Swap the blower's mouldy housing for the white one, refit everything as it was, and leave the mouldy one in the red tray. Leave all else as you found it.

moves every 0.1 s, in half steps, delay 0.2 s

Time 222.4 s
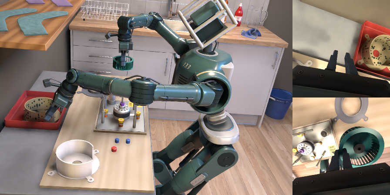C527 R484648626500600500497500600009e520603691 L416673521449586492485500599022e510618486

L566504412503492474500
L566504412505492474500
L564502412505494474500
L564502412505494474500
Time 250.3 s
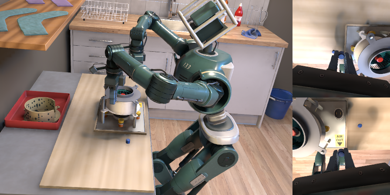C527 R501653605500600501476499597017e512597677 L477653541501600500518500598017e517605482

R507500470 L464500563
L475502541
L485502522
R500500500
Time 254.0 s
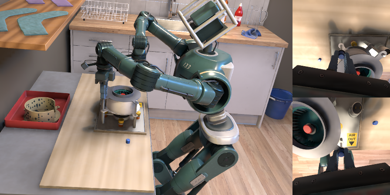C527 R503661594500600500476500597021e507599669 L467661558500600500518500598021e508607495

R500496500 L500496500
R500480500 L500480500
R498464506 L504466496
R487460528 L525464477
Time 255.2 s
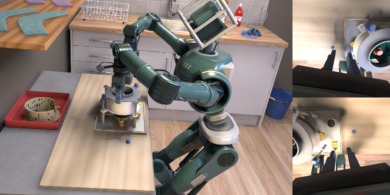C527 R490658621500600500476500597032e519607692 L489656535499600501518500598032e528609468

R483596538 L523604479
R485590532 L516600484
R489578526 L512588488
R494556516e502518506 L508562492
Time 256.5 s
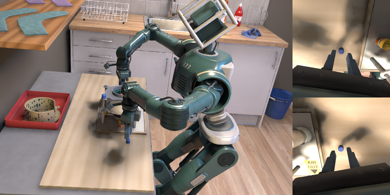C527 R483689634500600500475500597032e520621698 L497690526500600500518500598032e533623461

R500532498 L502530502
R502518500 L502520500
hold
R500500500 L500500500
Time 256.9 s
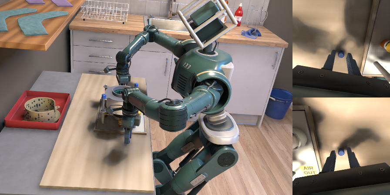C527 R483696633500600501476499597032e519624697 L497696527499600500518500598032e532625462

R500500500500500500468 L500500500500500500468
hold
hold
hold
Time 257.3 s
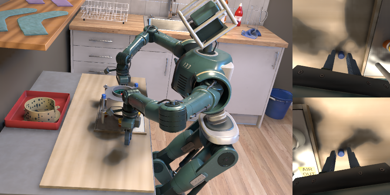C527 R483696633500600501476499597026e519624697 L497697526499600500518500598024e532625462

hold
hold
R500498500 L500496500
R498486500 L500484500
R498470496 L500466502
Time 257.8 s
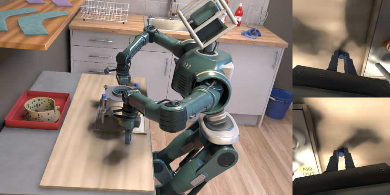C527 R483696633500600501476499597017e519624697 L497697526499600500518500598017e532625462

R493448482 L500440504
R487430466 L500416506
R481420451e475458465 L502398508
R480416441e469454453 L502390512e504452508
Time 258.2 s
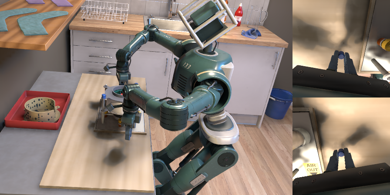C527 R483690632500600501476499597017e519621696 L497689527499600500518500598017e533622462

R476412437e469456449 L502388514e500448514
R476414437e472458445 L503394524e493452520
R476416437e476458443 L511412548e475452535
R476420433e476460437 L518436573e461450551
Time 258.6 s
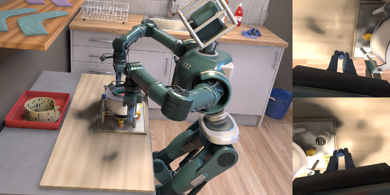C527 R479672620500600501476499597017e513612687 L498666529499600500518500598017e534613463

R472432423e472466425 L520466589e452454561
R468450415e470476415 L520490587e454466561
R466472413e472486413 L514500564
R470490419e478494421 L509500538
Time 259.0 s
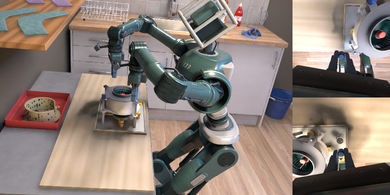C527 R474655605500600501476499597017e507604673 L501652543499600499518501598017e527602473

R480498441498500502500 L503500518
R487500466
R494502486
hold
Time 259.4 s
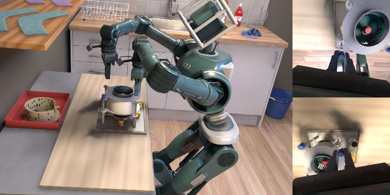C527 R467651588500600501476499597017e501602655 L504652553499600500518500598017e521599480

hold
hold
R500506500 L500508498
R500516500 L500516498
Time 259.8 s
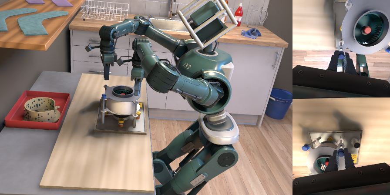C527 R467651587500600500476500597017e501602654 L504652553499600500518500598017e522599480

R500526500 L500526500
R500532500 L500532500
R500534500 L500532500
R500532500 L500530500
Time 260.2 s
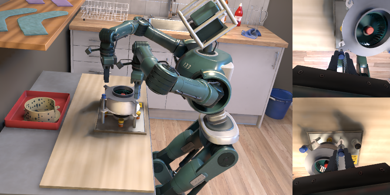C527 R467656587500600500476500597017e500604655 L504657553499600500518500598017e520601480

R502528500 L500528500
R502526500 L500524500
R502520500 L500520500
hold
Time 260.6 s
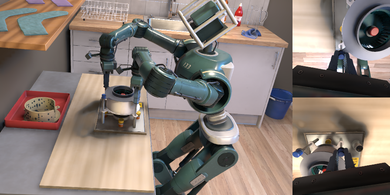C527 R467661587499600500476500597017e500606655 L504661553499600500518500598017e519603479

R502514500 L500512498
R502508500 L500506498
R502500500 L500498498
R502496500 L500494500
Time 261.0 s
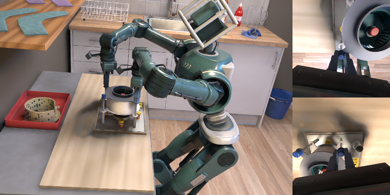C527 R467661587499600500476500597017e500607655 L503661553499600500518500598017e520604479

R502494500 L500492500
hold
hold
R502500500 L502500500
hold
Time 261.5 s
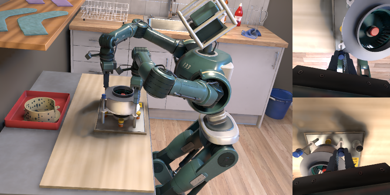C527 R467661587500600500476500597017e500607655 L504661553500600500518500598017e519604480

hold
hold
R500500500500500500500 L500500500500500500500
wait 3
R500500500500500500515 L500500500500500500515
hold
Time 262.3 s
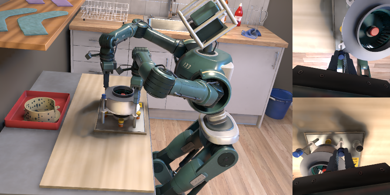C527 R467661587500600500476500597017e500607655 L504661553499600500518500598017e519604479

hold
hold
R500496500 L500496500
R500480500 L500478500
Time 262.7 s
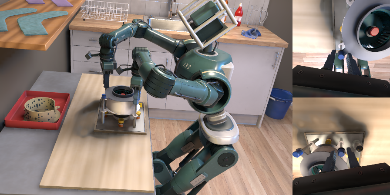C527 R467661587500600500476500597032e500607655 L503661553499600500518500598032e519604479

R502460502502500500540 L500460496500498500540
R510444512502502500540 L496444486500496498540
R517440526500504500540 L491440470500494500540
R533454553500508500540 L484452444498490500540
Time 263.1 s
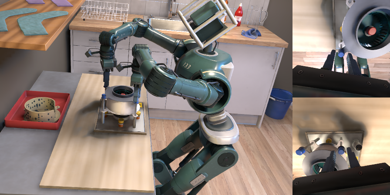C527 R467655587500600501476499597041e501603655 L503655552499600500517500598042e521602479

R546470575500512500540 L476466421498486500540e545508451
R554480584500514500540 L472476411500484500540e551514447
R554484586500514498537 L475480409500484500536e549518453
R554484586500512498500 L476482417498484500500
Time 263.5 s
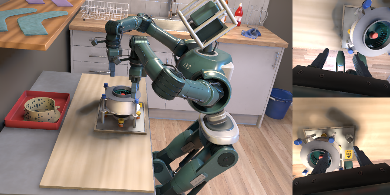C527 R475646600499600500483500599077e508600671 L499646539499600500509500600078e530603469

R552484585500512498500e554500580 L480486429498488500500
R548486577500512498500e554500570 L485490452498492500500
R542490565502510498500 L491494472500494500500
R529494547502508498500 L494496488
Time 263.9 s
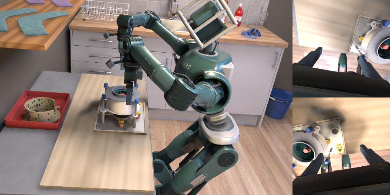C527 R485643616500600500491500600109e516600684 L495642524500600500500500600110e537606464

R517496528 L498498496
R508498512500502500500
hold
hold
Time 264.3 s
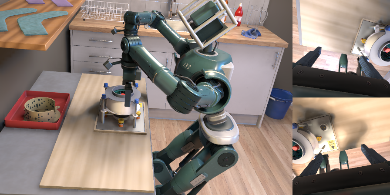C527 R492641627500600500497500600110e524602694 L494641520500600500497500600110e538607462

hold
R500500500
hold
hold
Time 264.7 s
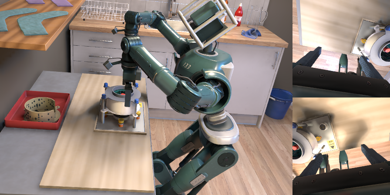C527 R492641627500600500497500600110e524602694 L494641520500600500497500600110e538607462

hold
hold
hold
hold
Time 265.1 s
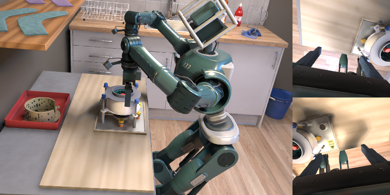C527 R492641627500600500497500600110e524602694 L494641520500600500497500600110e538607462

done
